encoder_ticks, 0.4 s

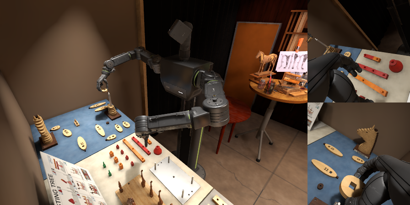R joints 69 107 -78 106 109 -43 -3, 404 -491 251, 1 24 -97, 100 -1 0, 37, tips 13 13 105, 20 64 106, 5 63 106, -9 36 47, -18 35 43. L joints 93 41 -106 89 131 -69 -85, 476 127 203, -1 0 -100, 50 87 0, 55, tips 13 -5 104, 20 -73 105, 5 -73 105, -8 -34 55, -18 -33 50. Torso joints 830. Base. Camera 831 627 789, -55 -66 -51, -76 65 -2
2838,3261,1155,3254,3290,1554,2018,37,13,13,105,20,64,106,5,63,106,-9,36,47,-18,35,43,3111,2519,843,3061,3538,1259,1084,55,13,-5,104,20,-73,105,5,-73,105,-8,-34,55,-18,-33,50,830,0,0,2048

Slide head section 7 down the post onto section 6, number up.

2829,3310,1096,3307,3305,1624,1972,21,16,44,95,18,48,103,5,48,100,-8,36,47,-18,35,44,3111,2518,843,3058,3538,1258,1083,56,13,-5,104,20,-72,105,5,-73,105,-8,-34,55,-18,-33,50,830,0,0,2048
